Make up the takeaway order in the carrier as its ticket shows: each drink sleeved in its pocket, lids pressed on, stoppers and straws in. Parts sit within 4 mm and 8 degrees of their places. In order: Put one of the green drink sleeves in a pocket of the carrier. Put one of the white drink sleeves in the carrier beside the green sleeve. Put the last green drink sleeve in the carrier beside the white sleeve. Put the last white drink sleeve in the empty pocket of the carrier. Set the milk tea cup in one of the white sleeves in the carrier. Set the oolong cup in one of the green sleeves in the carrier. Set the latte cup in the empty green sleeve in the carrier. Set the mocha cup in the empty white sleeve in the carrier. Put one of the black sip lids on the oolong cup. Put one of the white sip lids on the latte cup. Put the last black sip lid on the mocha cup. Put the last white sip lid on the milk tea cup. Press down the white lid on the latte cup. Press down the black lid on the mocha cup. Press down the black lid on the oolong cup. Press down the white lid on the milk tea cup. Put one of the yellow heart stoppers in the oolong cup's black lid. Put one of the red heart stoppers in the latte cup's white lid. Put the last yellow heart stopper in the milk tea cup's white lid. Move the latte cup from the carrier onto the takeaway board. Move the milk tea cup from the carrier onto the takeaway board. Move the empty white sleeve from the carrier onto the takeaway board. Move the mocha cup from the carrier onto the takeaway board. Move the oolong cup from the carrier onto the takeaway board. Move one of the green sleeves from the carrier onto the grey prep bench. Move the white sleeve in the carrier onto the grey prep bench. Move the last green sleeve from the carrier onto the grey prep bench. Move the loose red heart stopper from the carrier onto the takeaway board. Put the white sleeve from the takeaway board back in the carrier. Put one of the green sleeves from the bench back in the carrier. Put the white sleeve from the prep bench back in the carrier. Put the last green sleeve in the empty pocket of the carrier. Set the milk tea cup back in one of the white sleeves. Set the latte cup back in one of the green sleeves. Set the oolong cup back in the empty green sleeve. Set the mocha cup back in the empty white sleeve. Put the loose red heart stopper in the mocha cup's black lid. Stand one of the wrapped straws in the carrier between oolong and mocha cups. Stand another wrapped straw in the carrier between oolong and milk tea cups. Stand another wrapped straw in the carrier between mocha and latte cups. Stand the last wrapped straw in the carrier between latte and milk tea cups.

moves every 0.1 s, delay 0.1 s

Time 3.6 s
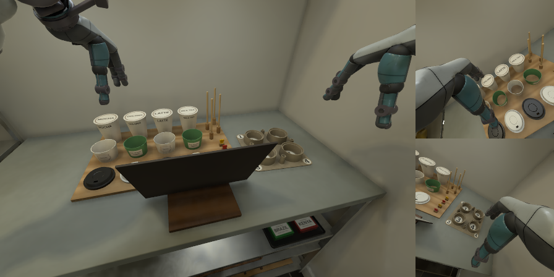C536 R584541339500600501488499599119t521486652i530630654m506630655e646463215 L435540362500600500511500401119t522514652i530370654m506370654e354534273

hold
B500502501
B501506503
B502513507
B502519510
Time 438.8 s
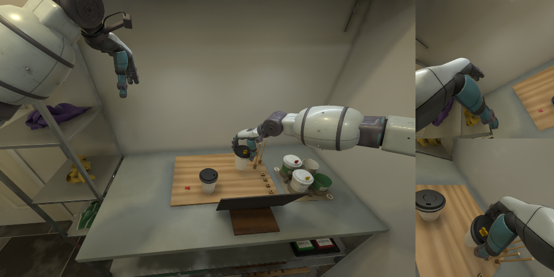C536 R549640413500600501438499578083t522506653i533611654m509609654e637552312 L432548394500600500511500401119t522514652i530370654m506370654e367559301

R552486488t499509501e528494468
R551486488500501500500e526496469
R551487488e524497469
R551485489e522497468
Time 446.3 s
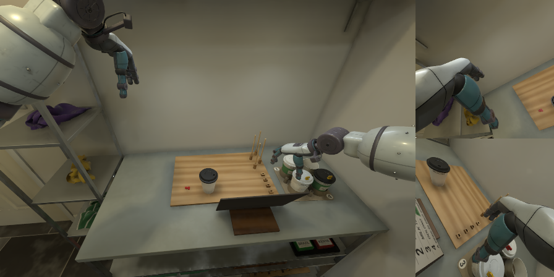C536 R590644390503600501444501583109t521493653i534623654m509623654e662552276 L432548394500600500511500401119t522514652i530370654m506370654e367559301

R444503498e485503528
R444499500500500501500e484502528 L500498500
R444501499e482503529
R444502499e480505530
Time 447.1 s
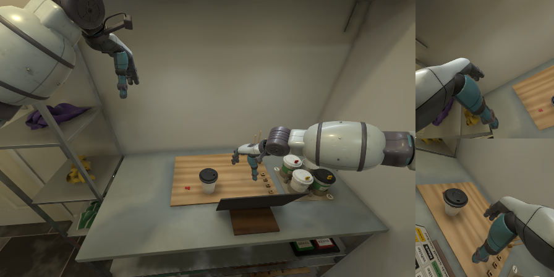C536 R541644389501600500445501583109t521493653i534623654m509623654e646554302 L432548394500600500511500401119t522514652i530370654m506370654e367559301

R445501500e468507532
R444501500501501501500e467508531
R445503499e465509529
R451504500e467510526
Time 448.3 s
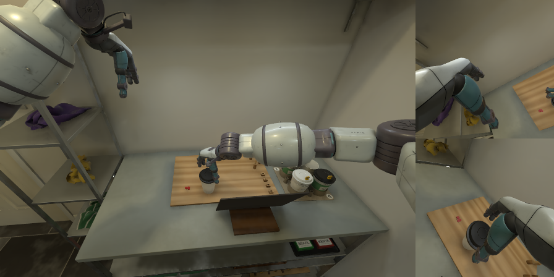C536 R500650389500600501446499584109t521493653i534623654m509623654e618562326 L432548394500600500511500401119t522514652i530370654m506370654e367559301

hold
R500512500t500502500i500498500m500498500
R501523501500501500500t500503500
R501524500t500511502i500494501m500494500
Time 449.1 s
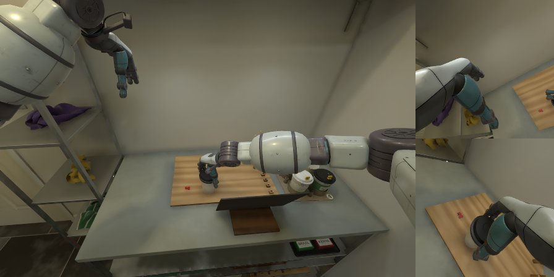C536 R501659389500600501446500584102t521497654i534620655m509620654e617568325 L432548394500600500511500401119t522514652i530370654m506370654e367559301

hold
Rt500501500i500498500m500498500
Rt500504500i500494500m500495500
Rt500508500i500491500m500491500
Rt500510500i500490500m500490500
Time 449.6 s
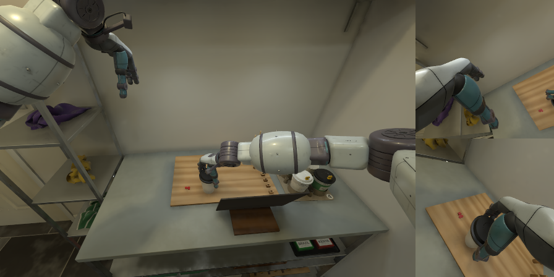C536 R501659389500600501446499584100t521498653i534617655m509618654e617568325 L432548394500600500511500401119t522514652i530370654m506370654e367559301

Rt500511500i500490500m500489500
Rt500499500i500499500m500501500
Rt500502500i500499500m500501500
Rt500506501i499497501m500500499
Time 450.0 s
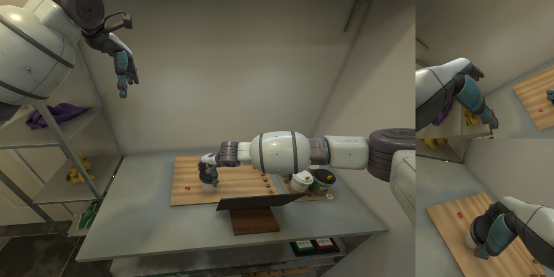C536 R501659389500600501446499584085t521504653i534610654m509609655e617568325 L432548394500600500511500401119t522514652i530370654m506370654e367559301

Rt500508501m500497500
Rt500509500i499493500m500496500
hold
hold
hold
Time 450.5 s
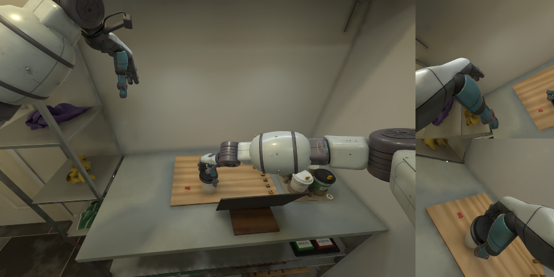C536 R501659389500600501446499584084t521505653i533610654m509609654e617568325 L432548394500600500511500401119t522514652i530370654m506370654e367559301

hold
R500498500
R500491500e501491501
R501481501
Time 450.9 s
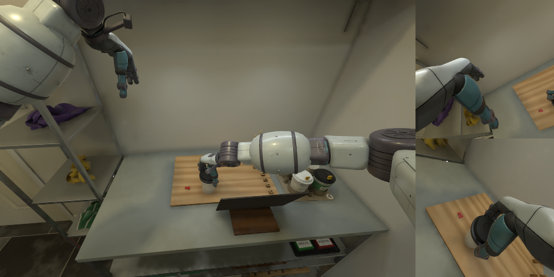C536 R501659389500600501446500584083t521505653i533610654m509609654e617568325 L432548394500600500511500401119t522514652i530370654m506370654e367559301

R507469502500502500500
R517462502500504500500
R530460505500507500500e523478487
R540465508499509500500e526479483
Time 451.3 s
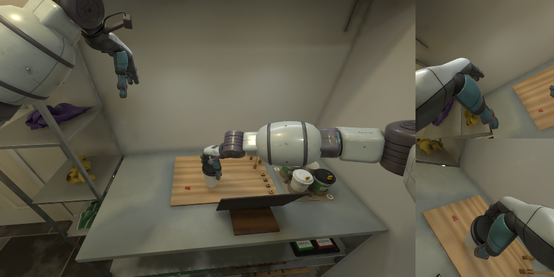C536 R506645390500600501450499587083t521505653i533610654m509609654e622562324 L432548394500600500511500401119t522514652i530370654m506370654e367559301

R547473509499511500500e528484480
R550478510500512500500e528488478
R551483510500512500500e526491477
R551484511500513500500e524492477
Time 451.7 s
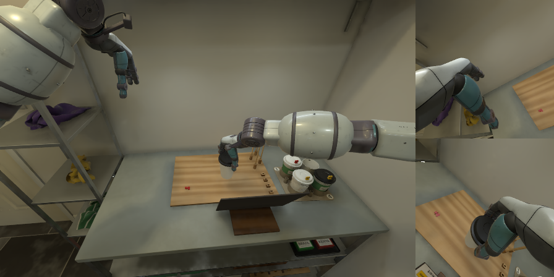C536 R527634394500600501465499594083t521505653i533610654m509609654e634554315 L432548393500600500511500401119t522514652i530370654m506370654e367559301

R553488511500513499500e522493477
R553492510500513499500e520495478
R553490511500513499500e519495478
R553492511500513500500e517496479
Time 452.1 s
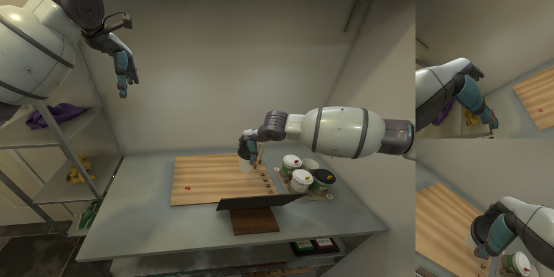C536 R550629399500600501484499599083t521505653i533610654m509609654e644552305 L432548394500600500511500401119t522514652i530370654m506370654e367559301

R553492511500513500500t502509501e516497480
R554492510500513499500e514497481
R553492510500513499500e513497482
R553491511500513500500e511496484
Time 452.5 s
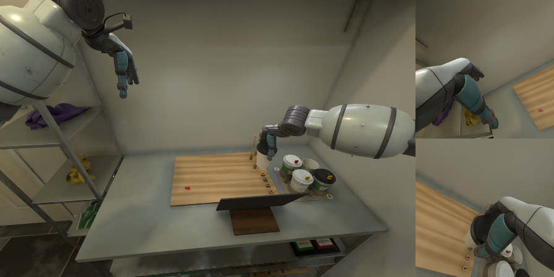C536 R574626404500600500504500600084t522505654i533610654m509609654e651550295 L432548394500600500511500401119t522514652i530370654m506370654e367559301

R553492510500512499500e510497485
R554491511501513499500e509498486
R553491511501513500500e507498488
R553493510500513500500t499509500e506498490
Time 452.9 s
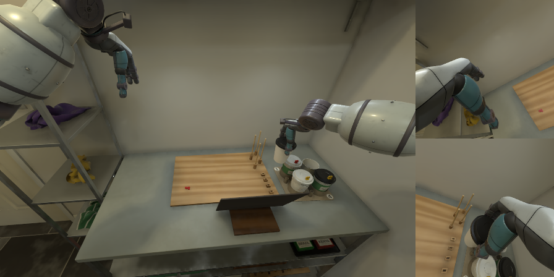C536 R597623409500600501524499597084t522505654i533610654m509609654e656549288 L432548393500600500511500401119t522514652i530370654m506370654e367559301

R553494511500513499500e505498491
R554497510500513499500e503500494
R554498511500513499500e502500496
R553503511500513499500e501501498
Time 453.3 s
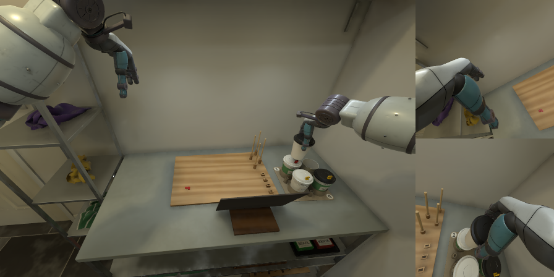C536 R621621414500600500542500591083t521505653i533610654m509609654e658549285 L432548394500600500511500401119t522514652i530370654m506370654e367559301

R550511510500512499500e499503502
R545517509501511499500e498504503
R532525507501508499500
R519531504501505499500
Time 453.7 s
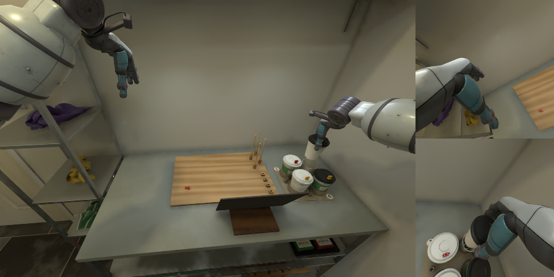C536 R642627418500600500558500582083t521505653i533610654m509609654e658550285 L431548394500600500511500401119t522514652i530370654m506370654e367559301

R508527502
R502518500
R499508500
hold
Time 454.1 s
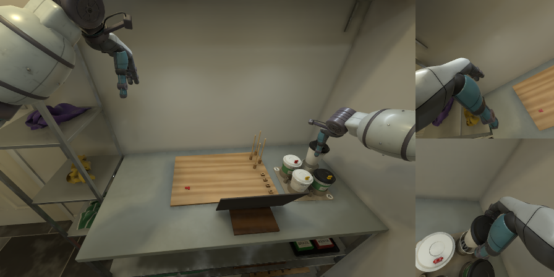C536 R646638418501600500560499580083t521505653i533610654m509609654e656553287 L431548394500600500511500401119t522514652i530370654m506370654e367559301

hold
hold
hold
R498510499499500500500
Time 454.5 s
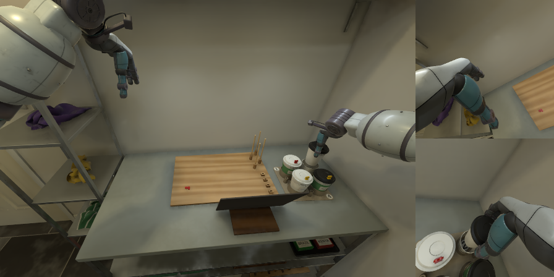C536 R646638419501600501560499580083t521505653i533610654m509609654e656554288 L431548394500600500511500401119t522514652i530370654m506370654e367559301

R497522498
R498531498t502509501e496507507
R500533500500500499500e495507508
R501531500
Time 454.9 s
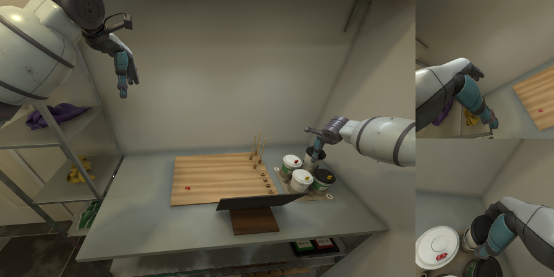C536 R645648418501600499560500580084t522505654i533610654m509609654e655556289 L432548394500600500511500401119t522514652i530370654m506370654e367559301

R499526500
R500520499
R500514499
R500507499
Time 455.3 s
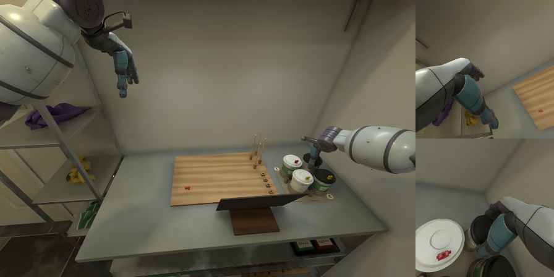C536 R645659418502600499560499580084t522505654i533610654m509609654e653560292 L432548393500600500511500401119t522514652i530370654m506370654e367559301

Rt500509500
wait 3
R500500500
hold
R499500500
hold
hold
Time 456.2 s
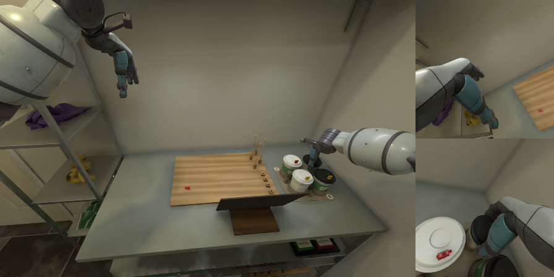C536 R645661418502600500560499580083t522506654i533610654m509609654e652561292 L432548394500600500511500401119t522514652i530370654m506370654e367559301

R500501499t500506500i500495501
Rt500502500i500498500m500499500
R500500500t500499500i499500500m500501500
Ri500501500
Rt500499500m500501500
Rt500499500i500501500m500501500
Rt500497500i500502500m500503500
Rt500493500i500507500m500509500
Rt500490500i500511500m500511500
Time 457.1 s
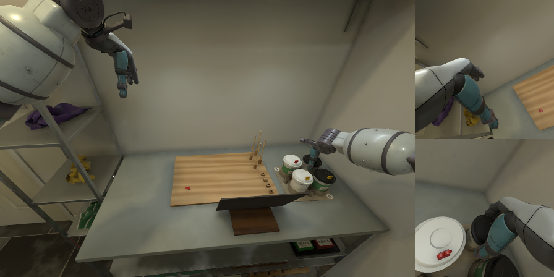C536 R645661418502600500560499580088t522504653i534613654m509611654e652561292 L432548394500600500511500401119t522514652i530370654m506370654e367559301

Ri500508500
Rt500497500i500502500
hold
hold
hold
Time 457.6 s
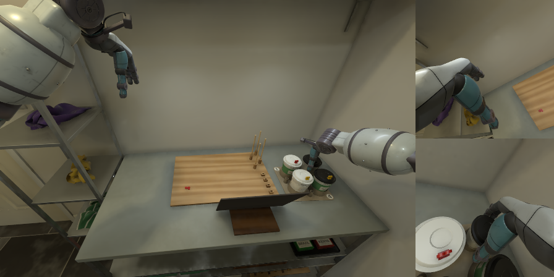C536 R645661418502600500560499580107t521494654i534622654m509622654e652561292 L432548394500600500511500401119t522514652i530370654m506370654e367559301

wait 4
R500498500
R500488500
R499476500
R499462500e506485492
R500454499e507482491
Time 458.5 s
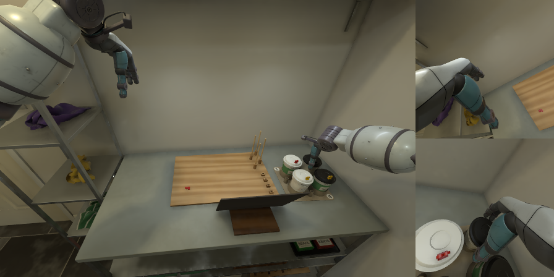C536 R645656418502600500560499580107t521494654i534622654m509622654e654559291 L432548393500600500511500401119t522514652i530370654m506370654e367559301

R500459500
R500473499
R501486501
hold
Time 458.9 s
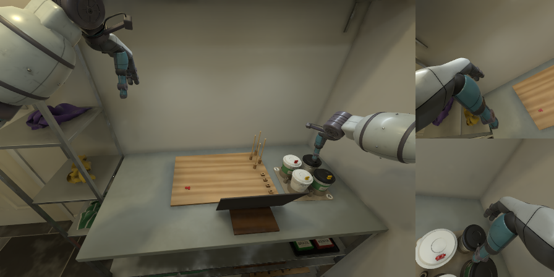C536 R645639418502600500560499580107t521494654i534622654m509622654e656554288 L432549394500600500511500401119t522514652i530370654m506370654e367559301

hold
hold
hold
Rt500499500i498501500m499493499
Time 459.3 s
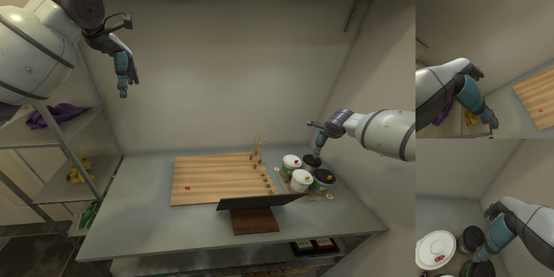C536 R645638418502600500560499580107t521494654i534622654m509622654e656553288 L432548394500600500511500401119t522514652i530370654m506370654e367559301

Rt500496500i494504500m498467491
Rt500494499i492506499m498441466
Rt500494499i492505499m500445446
Rt500496499i497503499m498469455
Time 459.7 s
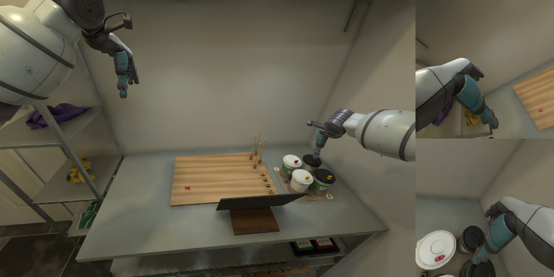C536 R645638418502600500560499580095t521491653i528626654m509586643e656553288 L432548394500600500511500401119t522514652i530370654m506370654e367559301

Rm500490478
Ri496501500m502497491
Rm501499494
Rm501500495
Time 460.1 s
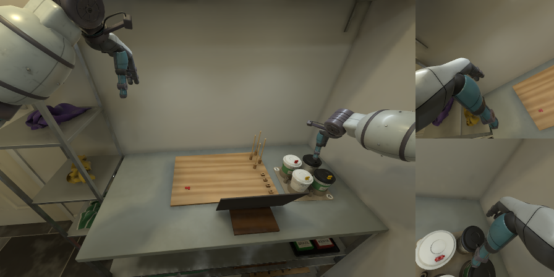C536 R645638418502600500560499580085t521487652i524630653m508554598e656553288 L432548394500600500511500401119t522514652i530370654m506370654e367559301

R499499499t500501500i499499500
R493496496499497501500t500505501i500497501
R485493492499494502500t500508501i500494501
R474497485499490503500t500510501i500492500
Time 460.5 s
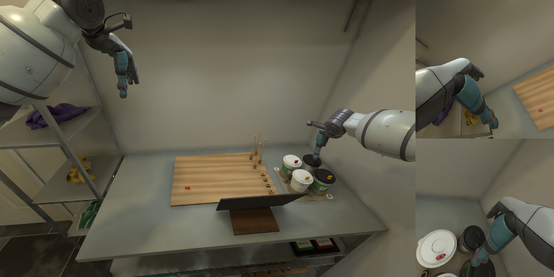C536 R644638417501600499558500581080t521489652i521624654m509554593e657553287 L432548394500600500511500401119t522514652i530370654m506370654e367559301

R464503479498486504500t500510500i500491499
R457508476498483504500t500510500i500491499e507498487
R454510476498482505500t500510500i500490500
R454511477497482505500t500510500i500490498
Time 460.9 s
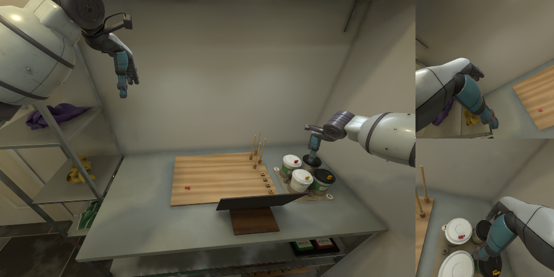C536 R629638409497600497541504591062t521501653i521613654m509554593e660553282 L432548394500600500511500401119t522514652i530370654m506370654e367559301

R454512477497482505500t500510496i500489492
R454511478497482506500t501511489i502490486
R453510480497482506500t502510485i503491484e500500501
R453511481497482505500t502507487i503491489e497500506
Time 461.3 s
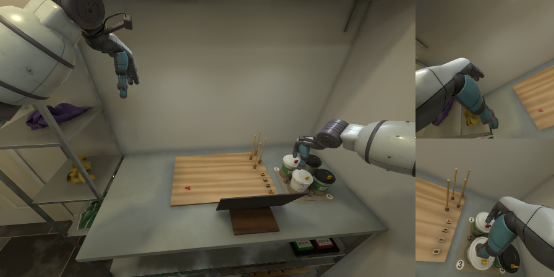C536 R609643399493599492515509598040t522515649i522598646m509554593e661554279 L432548394500600500511500401119t522514652i530370654m506370654e367559301

R453511482497482505500t501506490i501496495e496503508
R452510484497482506500t500506494i500497498e494504511
R451512485497482506500t500504497i500498500e492505515
R452511488498482505500e490505517
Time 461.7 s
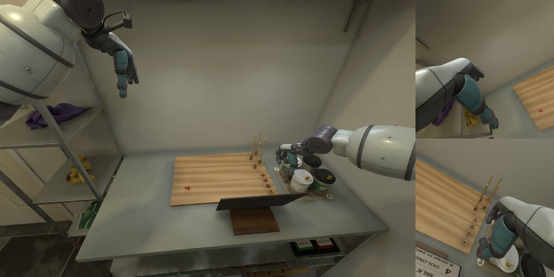C536 R588647391489598485487513598027t524525634i525590635m509554593e659554282 L432548394500600500511500401119t522514652i530370654m506370654e367559301

R452512489497482505500t500501500e487506521
R451511491497482505500t500502500i500499500
R451511492497482505500i500497499m500500499
R451511495498482505500i500499500
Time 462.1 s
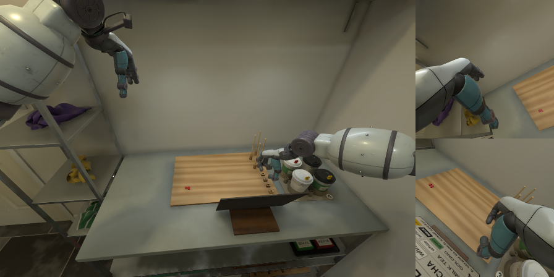C536 R567652385488597478460515590024t524527633i525588635m509554593e654557291 L432548394500600500511500401119t522514652i530370654m506370654e367559301

R451512497498482505500e477512529
R450511498497482505500i500501500e474512531
R450510500497483505500e471515531
R449511502498483505500m500500501e468519530
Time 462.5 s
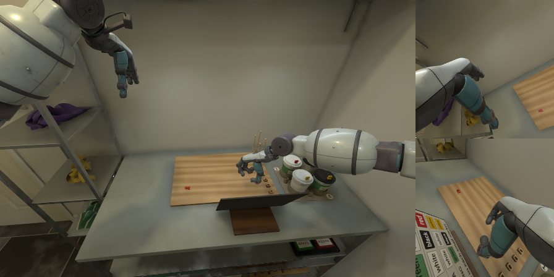C536 R545657383488595471436515575022t524528633i525587635m509554592e644562304 L432548394499600500511500401119t522514652i530370654m506370654e367559301

R450511503498482505500e464521530
R450511504498482505500e460522530
R449511506498483505500e456523529
R448511508498483504500e451524529
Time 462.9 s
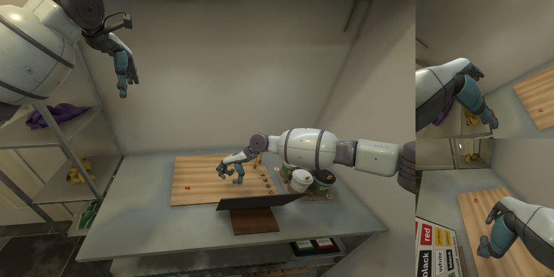C536 R523662384490593465417512555022t524528633i525587635m509554593e628571317 L432548394499600500511500401119t522514652i530370654m506370654e367559301

R448512509498482504500e447524528
R448512510498482505500e442523526
R448511511498482504500e437521523
R448509512498483504500e430519521
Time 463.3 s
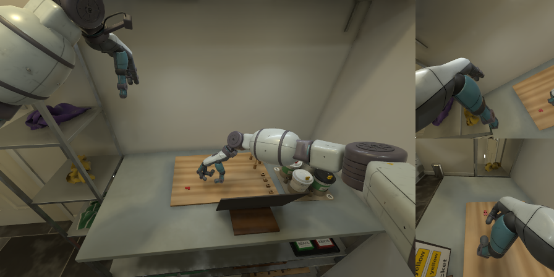C536 R500667387494591459405507530022t524528633i525587635m509554593e605582329 L432548394499600500511500401119t522514652i530370654m506370654e367559301

R449513510498483504500e425519517
R455514511499485503500e426516512
R463516509499487502500e431513507
R477515505500492502500e450509502
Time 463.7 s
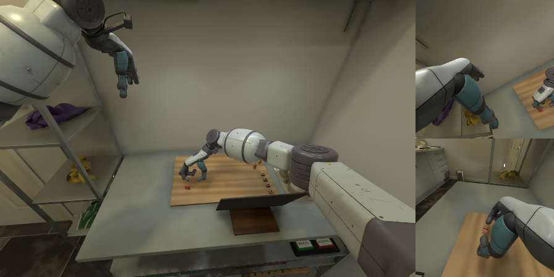C536 R479672392499589455400502505022t524528633i525587635m509554593e573590337 L432548394499600500511500401119t522514652i530370654m506370654e367559301

R489514502500497501500e473506499
R498506502501499500500e489502500
R501504500
hold
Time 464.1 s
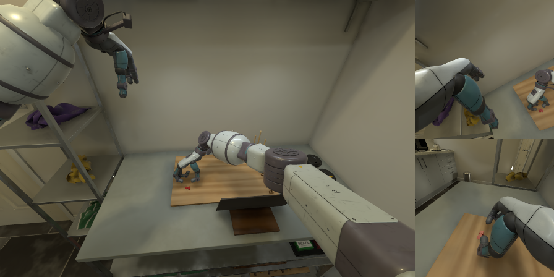C536 R472677393501589454400499497022t524528633i525587635m509554593e557593337 L432548394500600500511500401119t522514652i530370654m506370654e367559301

hold
hold
hold
hold
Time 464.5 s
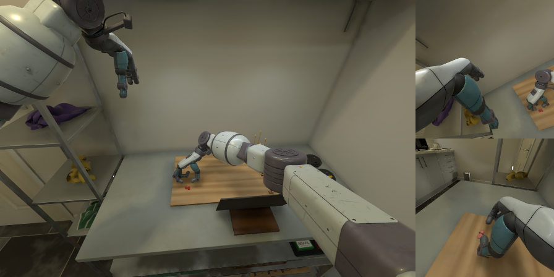C536 R472678393501589455400500497022t524528633i525587635m509554593e557593337 L432548394500600500511500401119t522514652i530370654m506370654e367559301

hold
R501504496500501500500
R501508493500502500500
R502510492500503500500
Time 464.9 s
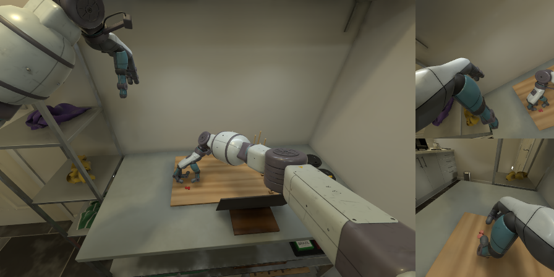C536 R472678393501589455400500497022t524528633i525587635m509554593e558593337 L432548394500600500511500401119t522514652i530370654m506370654e367559301

R502509493500503500500
R501510496
R500510499
R500508500
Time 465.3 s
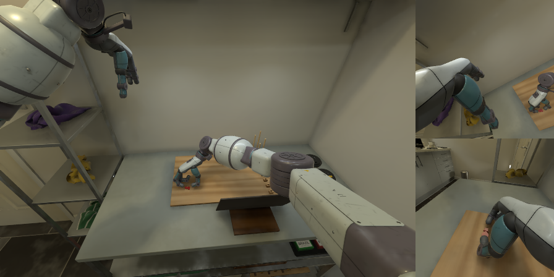C536 R472682390500589455400500501022t524528633i525587635m509554593e562596335 L432548394500600500511500401119t522514652i530370654m506370654e367559301

R500507500
R500506500
R500505500
hold
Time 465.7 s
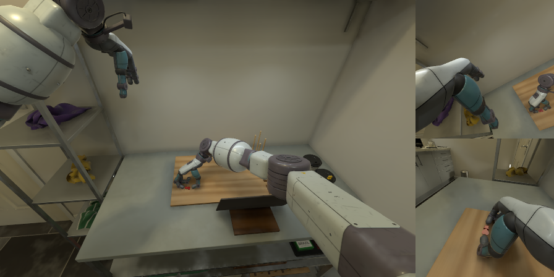C536 R473685390500589454400500501022t524528633i525587635m509554593e560598335 L432548394500600500511500401119t522514652i530370654m506370654e367559301

hold
hold
hold
hold
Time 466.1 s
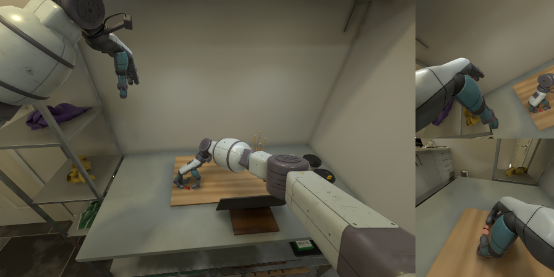C536 R472685390500589455400500501022t525529633i525587635m509554593e560598335 L432548394500600500511500401119t522514652i530370654m506370654e367559301

Rt499500501i499501501
hold
hold
hold
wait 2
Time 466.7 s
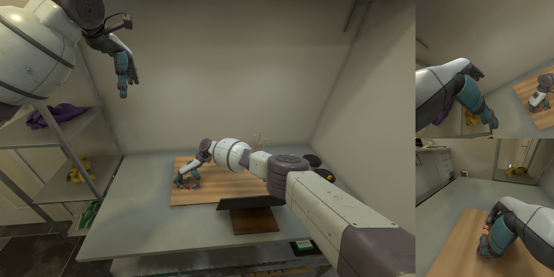C536 R472685390500589455400500501022t524529633i525587635m509554593e560598335 L432548394500600500511500401119t522514652i530370654m506370654e367559301

hold
hold
Ri500502501
hold
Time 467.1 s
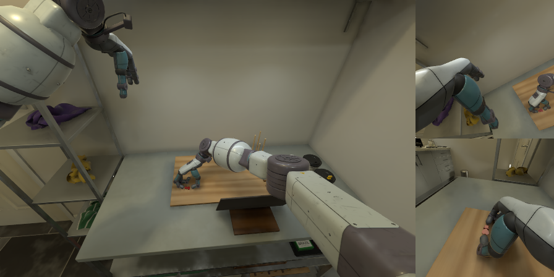C536 R472685390500589455400500501022t524529633i525587635m509554593e560598335 L432548394500600500511500401119t522514652i530370654m506370654e367559301

hold
hold
R501502499t499503500i500498500
Rt499505500i500495500
